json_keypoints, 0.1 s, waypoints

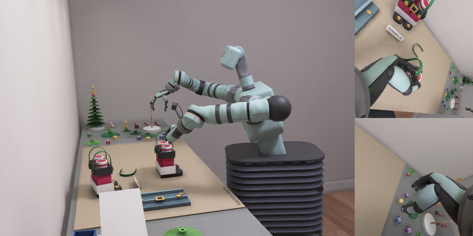R 567 -177 194, 8 3 -100, 100 0 8, 53, tips 12 7 104, 18 72 105, 3 73 105. L 470 349 189, 36 -93 -10, -48 -28 83, 0, tips 14 -32 90, 16 -42 92, 6 -38 53. Base. Camera 312 1755 539, 8 -98 -20, -100 -7 -3
{"right": {"points": [556.7, -180.3, 314.0, 530.5, -177.0, 191.3, 603.3, -177.3, 197.5], "thumb": [12.4, 6.5, 104.4], "index": [18.0, 71.9, 105.4], "middle": [3.0, 72.6, 105.4]}, "left": {"points": [426.3, 460.5, 201.9, 465.0, 346.6, 197.7, 474.7, 352.3, 181.1], "thumb": [14.2, -31.9, 90.0], "index": [16.1, -42.2, 91.6], "middle": [5.6, -37.7, 52.9]}, "base": [0.0, 0.0, 0.000]}

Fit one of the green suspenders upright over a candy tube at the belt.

{"right": {"points": [556.7, -181.0, 314.0, 530.1, -176.9, 191.4, 603.3, -177.9, 197.6], "thumb": [12.5, 6.6, 104.4], "index": [18.0, 72.1, 105.4], "middle": [3.0, 72.8, 105.4]}, "left": {"points": [422.8, 459.8, 198.2, 460.0, 345.4, 193.9, 469.8, 350.9, 177.3], "thumb": [16.2, -37.9, 87.0], "index": [17.1, -36.3, 88.1], "middle": [5.6, -37.7, 52.8]}, "base": [0.2, 0.2, 0.000]}
